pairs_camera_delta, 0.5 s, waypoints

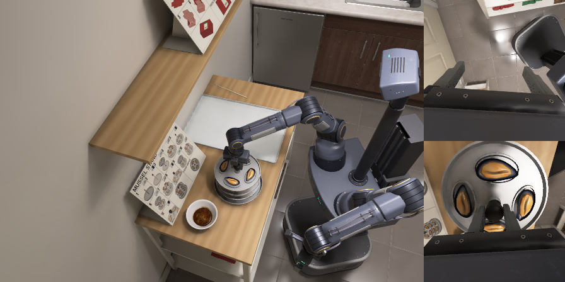R 118 118 1541, 10 58 81, 95 18 -24, 32. L 354 445 1273, 2 54 84, 57 -70 43, 110. Base. Camera 1503, -10 -58 -81

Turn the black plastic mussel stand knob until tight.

R: position x=+0 y=-1 z=+1 rotation rx=+4.5 ry=+26.9 rz=+37.5 grip=-31 | L: position x=+0 y=+0 z=+0 | base forward=+0 left=+0 turn_left=+0.0
